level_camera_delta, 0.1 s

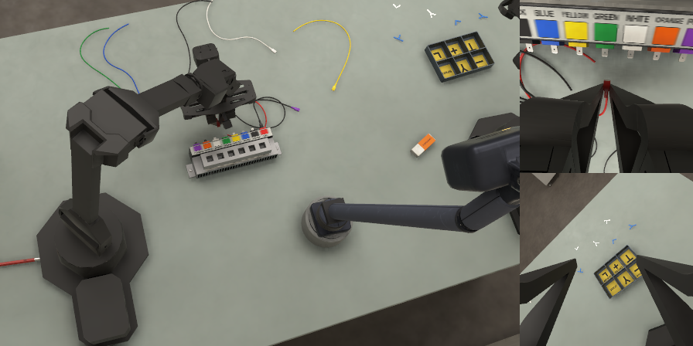R 679 1058 789, -17 78 60, 91 35 -21, 66. L 67 1225 584, 4 100 2, -95 5 -31, 6. Camera 2057, 12 93 35, 99 -13 0

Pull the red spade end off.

R500500500 L487511491497500501495
